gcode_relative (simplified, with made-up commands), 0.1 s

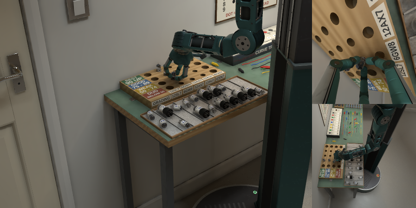R 279 -276 59, 21 -31 -93, 50 85 -18, 19, tips 0 -20 153, 12 7 151, -17 10 152. Base. Camera 450 1356 859, -4 -87 -49, -100 8 -4

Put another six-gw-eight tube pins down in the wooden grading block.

G91 G1 X0.0 Y0.0 Z0.0 A0.0 B0.0 C0.0 S21.8
M100 (thumb) 0.0 -1.3 0.1
M100 (index) 1.3 0.3 -0.1
M100 (middle) -0.4 1.2 0.2
